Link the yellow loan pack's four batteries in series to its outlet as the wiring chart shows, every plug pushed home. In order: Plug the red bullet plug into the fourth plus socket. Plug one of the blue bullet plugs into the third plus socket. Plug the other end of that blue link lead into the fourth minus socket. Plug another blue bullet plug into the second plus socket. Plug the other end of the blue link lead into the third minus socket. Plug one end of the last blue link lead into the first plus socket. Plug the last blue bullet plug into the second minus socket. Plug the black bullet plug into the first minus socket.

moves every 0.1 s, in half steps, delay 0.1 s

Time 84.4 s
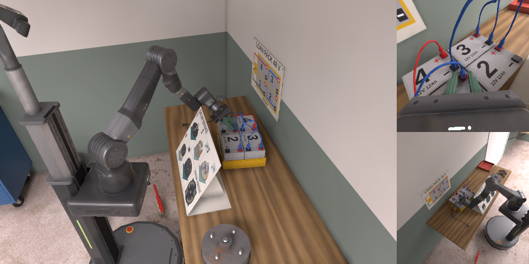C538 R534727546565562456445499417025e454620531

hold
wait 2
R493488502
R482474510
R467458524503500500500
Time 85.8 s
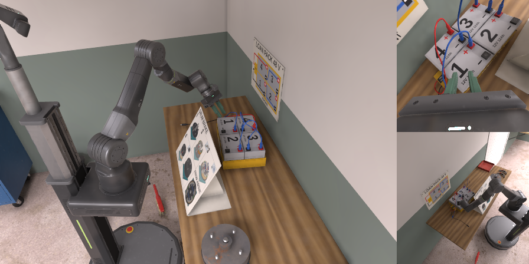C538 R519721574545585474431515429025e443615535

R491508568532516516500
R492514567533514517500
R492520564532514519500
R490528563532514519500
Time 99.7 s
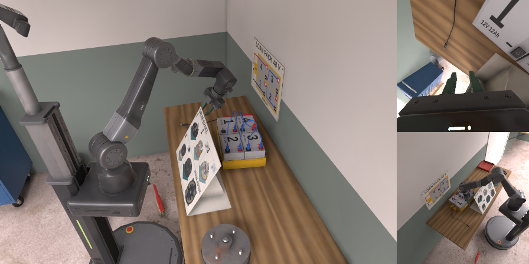C538 R491713566448584512551542425030e456610518

R441558571471524516500
R440556570469524515500
R443554570468526514500
R444550565469526515500
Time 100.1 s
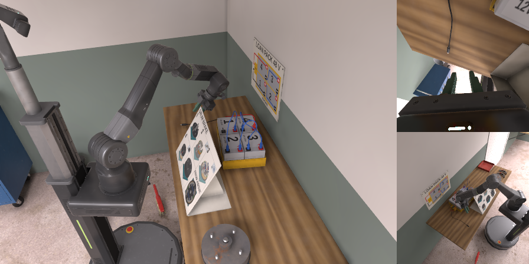C538 R480724580440580503534529410030e456623533

R448544561471526514500
R451542552472524512500
R453544547473522511500
R459546535478518509500
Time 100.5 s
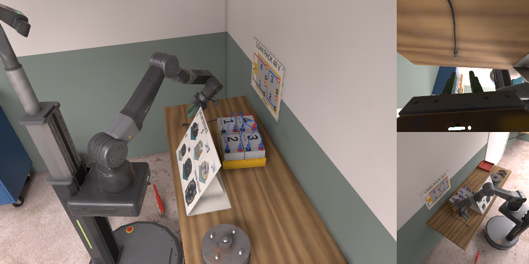C538 R469734593433574497515510402030e454635543

R467548524486512506500
R476544511493506504500
R484536502499504501500
R490522499500502500500
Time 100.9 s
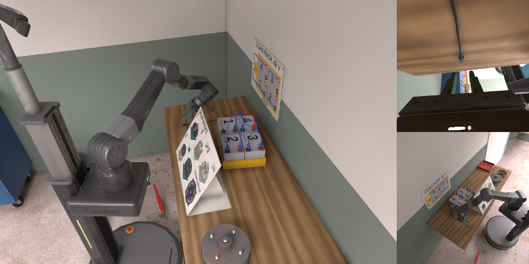C538 R463745597429571496506500400030e454643548

hold
R499500499
hold
hold
hold
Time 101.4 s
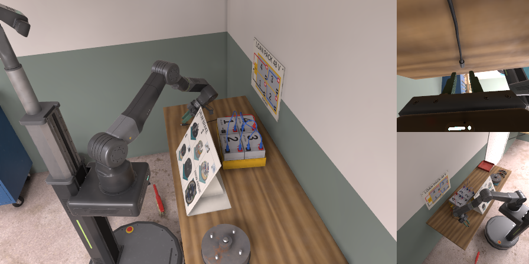C538 R462746597429571496506500400030e454644548

R499508499500498500500
R499516499
R499522499500498500500
R500520497
R500516497
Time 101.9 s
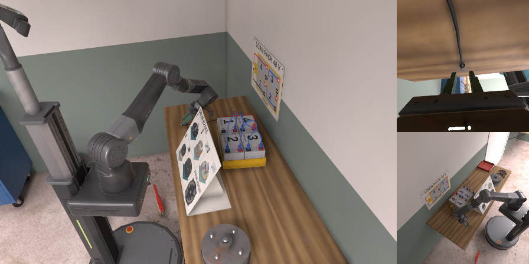C538 R462750597429571495508500400030e454647549

R499514499
R499508499
R499504499
R499500499
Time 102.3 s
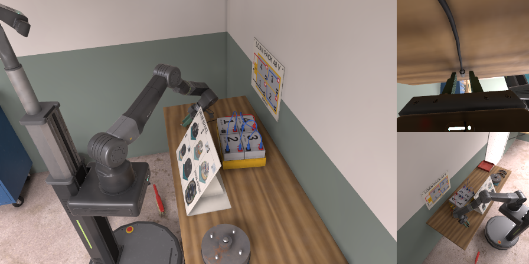C538 R463753597429571495508500400030e455649550

R499500499501498499470
hold
R499498499500500500500
hold
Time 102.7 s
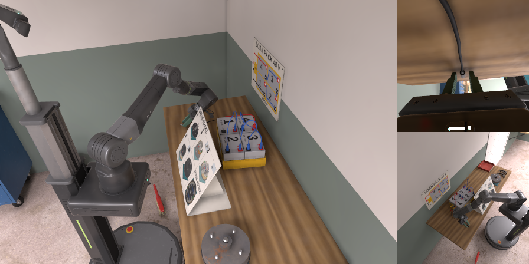C538 R463753597430571494508500400012e455649550

hold
hold
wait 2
R501474496500502497500
R507452493497502492500
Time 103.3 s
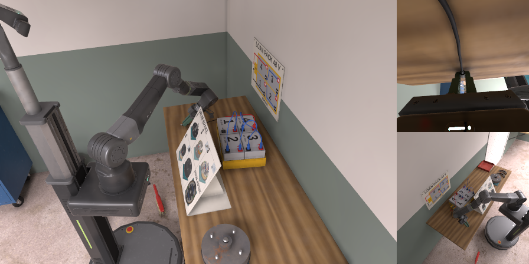C538 R463750597431572495507500400011e455648549

R519448485491506483500
R532460478487508473500
R542470473485510469500
R543476472486510468500
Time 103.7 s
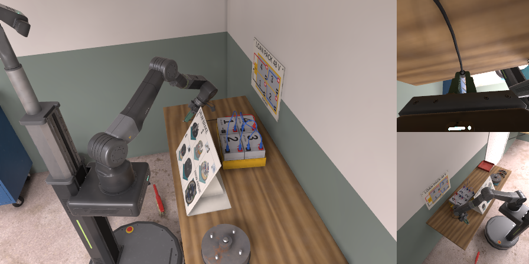C538 R471742593445583492500490401011e452636546

R544478470486512468500
R546474466485512466500
R546468463485510466500
R546466463485510466500
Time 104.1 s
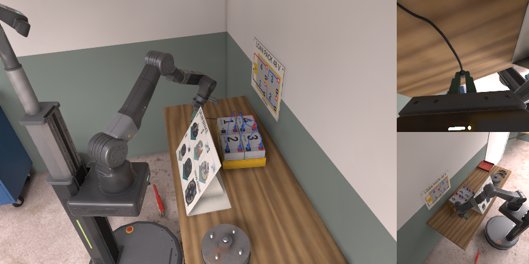C538 R479737587462592487489482402011e449627541

R547468462488512466500
R547472462488512466500
R547472462488512466500
R547472462488510466500
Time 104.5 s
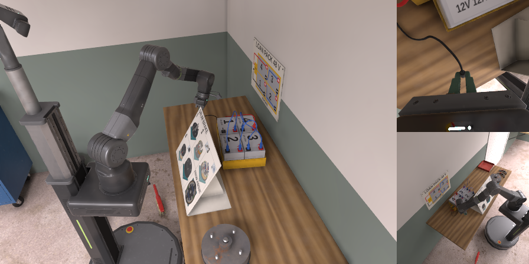C538 R490731579484597481475477406011e446620537

R546470461488510466500
R546466458489510465500
R544462453489510465500
R544460453489512465500
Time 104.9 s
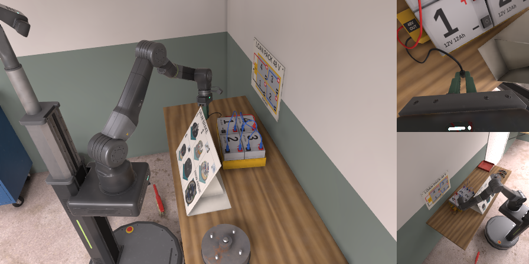C538 R500724570507596473463477410011e443614533

R545466455489512465500
R548474458489510465500
R553484462489510465500
R554494466490510463500
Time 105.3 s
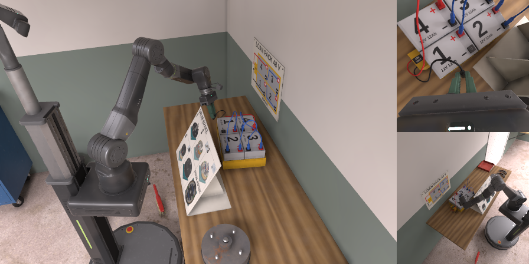C538 R512719561530588463448483416011e443611530

R549502466492508465500
R540502461492508465500
R524496454493508466500
R509492453495506470500
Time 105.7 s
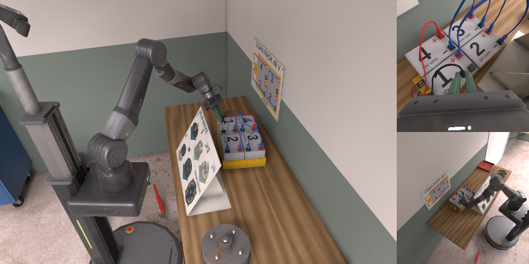C538 R520719553546577457441491420011e445612530

R499494455496504475500
R493502461498504479500
R494512475500502486500
R495518485500502494500
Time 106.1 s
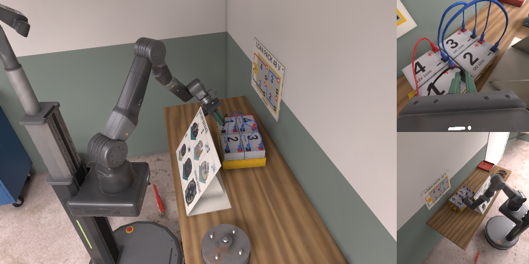C538 R519720546557569455438499421011e444611529

R498514493
hold
R497500497
hold
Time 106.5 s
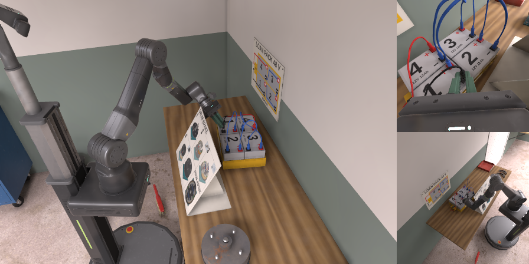C538 R519722545557568454438499422011e445612530

hold
R499498499
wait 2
R500504500
R500512500
R501516499
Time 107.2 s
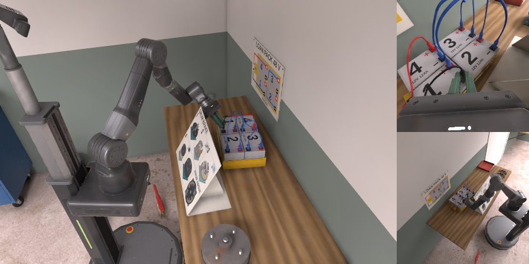C538 R519723545557569454438499422011e446613531

R500514497
R499514499
R500516497
R500518497
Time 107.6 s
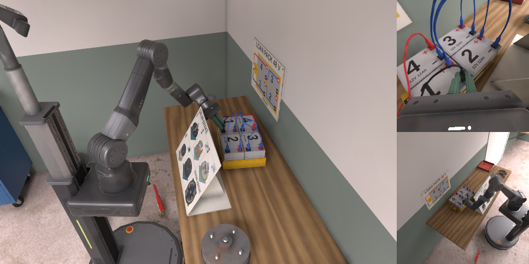C538 R519725545557568454438499422011e447615532

R500520497
R500518497
hold
R500506497
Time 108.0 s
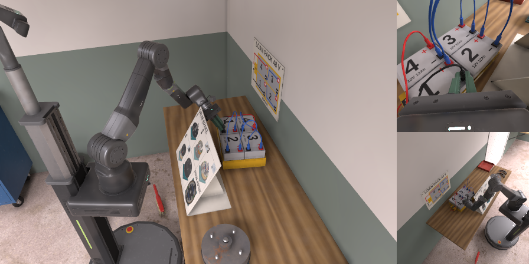C538 R519727545558567454438499422011e447616533

R500500497
R500498497
hold
hold
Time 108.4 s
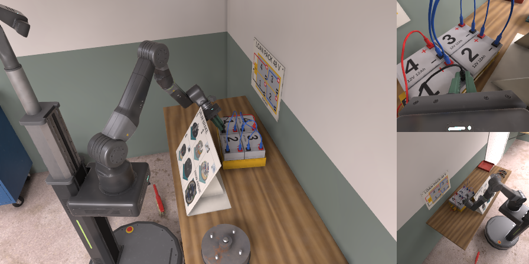C538 R519727545556569454438499422011e447615532

hold
hold
R501498496
hold
hold
R499498499
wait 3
R500498497500500500514
hold
R501500496
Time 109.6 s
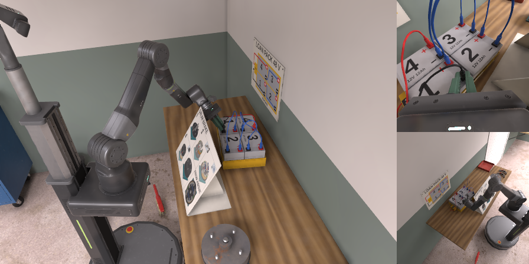C538 R519727545556569454438499422019e447615532

hold
hold
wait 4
R497498497
R494492500
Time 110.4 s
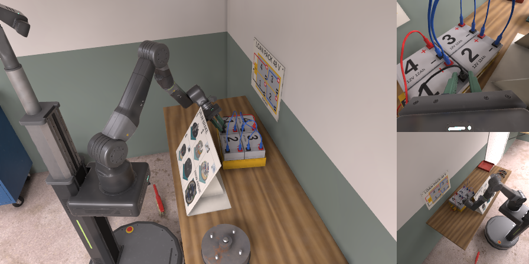C538 R519727545556569454438499422025e447615532

R487478507
R478462518501500499500
R465444528
R453436538
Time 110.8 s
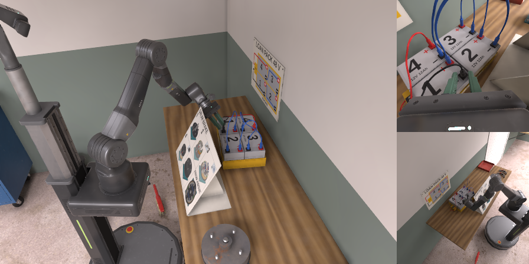C538 R515720549557569455438500422025e442611531

R443440548
R436452556
R436466556
R441478551
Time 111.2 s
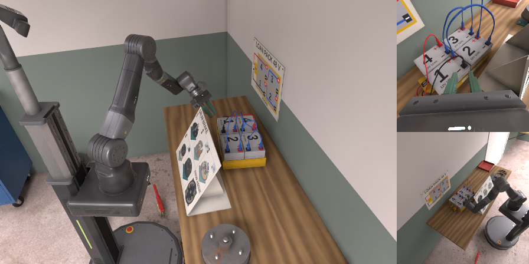C538 R504710559557569455438500422025e431607532

R449486540
R457490531500500500535
R468494522
R478496515
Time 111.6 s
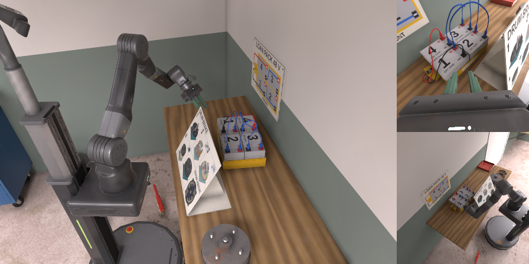C538 R494707568557568455438500422025e425607535

R489498506
hold
hold
hold
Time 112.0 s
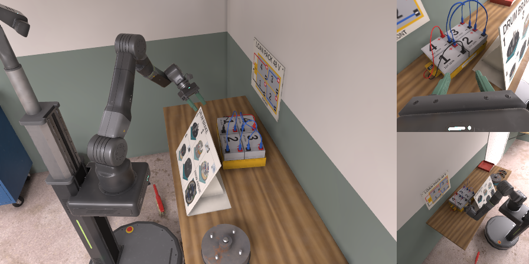C538 R491707569557568455438500422060e424607535

hold
hold
hold
hold
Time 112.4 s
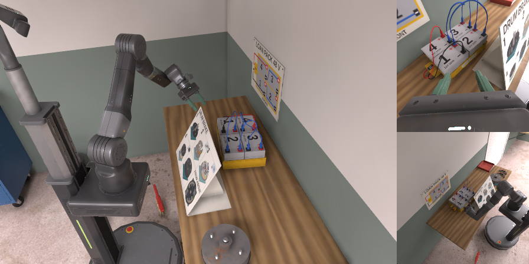C538 R492707569557568455438500422060e424607535

hold
hold
hold
hold
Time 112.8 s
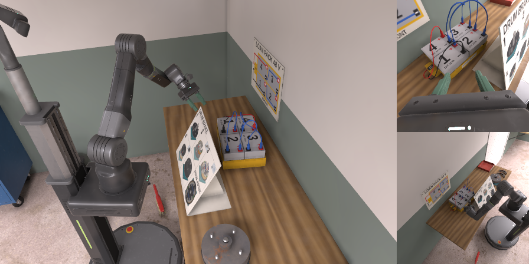C538 R492707569557568455438500422060e424607535

done
